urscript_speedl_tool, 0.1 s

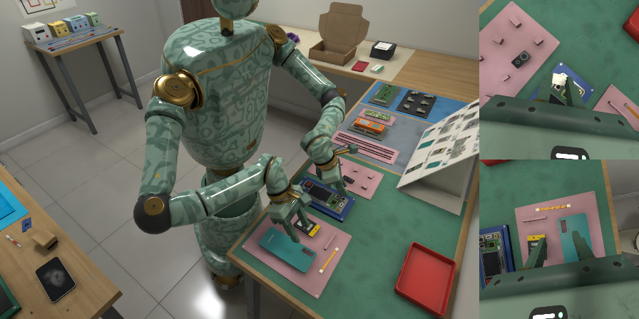R 139 674 437, 41 87 -29, -58 0 -81, 50. L 310 699 610, 52 85 -10, -18 0 -98, 26. Base. Camera 752, -3 67 74, 100 4 0

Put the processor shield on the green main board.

speedl(in_tool([0.000, 0.000, 0.000, 0.00, 0.00, 0.00]), a=5) # right
rq_move(138) # right
speedl(in_tool([-0.054, 0.053, -0.011, -0.35, -0.04, 0.60]), a=5) # left
rq_move(204) # left
set_base([0.000, 0.000, 0.00])
